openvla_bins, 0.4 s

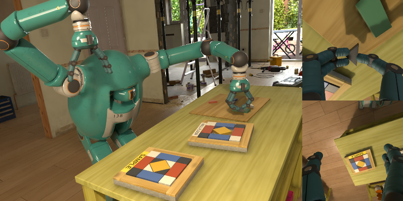R -215 -96 905, 10 95 28, 76 -26 59, 126, tips 0 -75 146, 12 74 147, -12 74 147. L 414 41 1193, 11 95 28, 99 -13 6, 13, tips 0 16 130, 12 -14 131, -12 -14 131. Base. Camera 468, -10 -95 -28

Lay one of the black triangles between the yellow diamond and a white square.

128 128 128 128 128 128 255 128 128 128 128 128 128 128 128 128 92 131 93 136 208 152 0 128 128 128 128 128 128 128 128 128 128 128 128
